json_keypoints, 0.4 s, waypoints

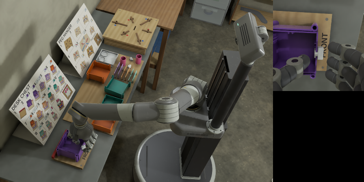R 621 255 118, -2 0 -100, -96 27 2, 32, tips 0 -29 176, 30 26 178, 0 26 178, -30 26 178. Base. Camera 458 1107 1608, -6 -63 -77, -100 -3 9
{"arm": {"points": [623.3, 254.4, 237.7, 645.7, 248.0, 117.2, 595.9, 261.9, 118.3], "thumb": [0.0, -28.6, 176.2], "index": [30.3, 25.7, 178.2], "middle": [0.0, 26.5, 178.2], "ring": [-30.3, 25.7, 178.2]}, "base": [0.0, 0.0, 0.000]}

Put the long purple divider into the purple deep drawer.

{"arm": {"points": [623.6, 254.8, 239.8, 651.6, 246.8, 119.1, 590.2, 264.0, 120.5], "thumb": [0.0, -37.6, 179.2], "index": [30.3, 39.7, 181.2], "middle": [0.0, 35.5, 181.2], "ring": [-30.3, 39.7, 181.2]}}
